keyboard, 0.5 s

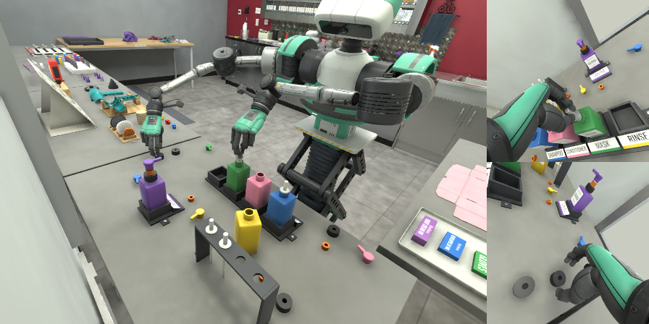R -315 514 871, 0 100 -2, 5 -2 -100, 57, tips 15 11 124, 24 83 125, 6 83 125, -10 40 66, -21 39 60. L 19 379 665, -5 100 -9, 61 10 79, 2, tips 15 -37 124, 24 -53 126, 6 -54 125, -10 -42 59, -22 -41 53. Base. Camera 561, 4 53 84, 100 -8 0

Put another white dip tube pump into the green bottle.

R> x1 L> d1 f12 x2
